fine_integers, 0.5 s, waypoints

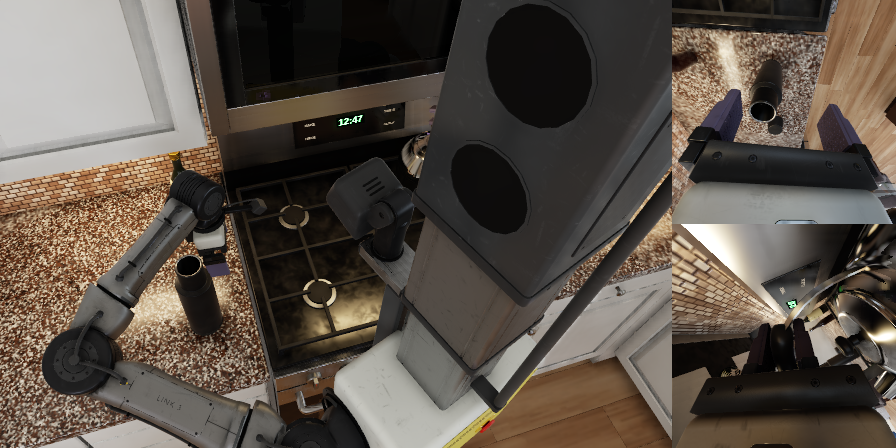R 593 -586 257, 83 50 -25, -38 17 -91, 24. L 472 152 353, -3 -7 -100, -89 45 0, 94. Camera -154 360 1271, 47 -38 -80, -59 -80 4
59332,-58642,25720,-14278,11801,-4755,2402,47172,15207,35343,16154,-26175,663,9400

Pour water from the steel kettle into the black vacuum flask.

59240,-52823,30782,-13921,12222,-4952,0,48142,17784,35265,17371,-24042,1910,9400
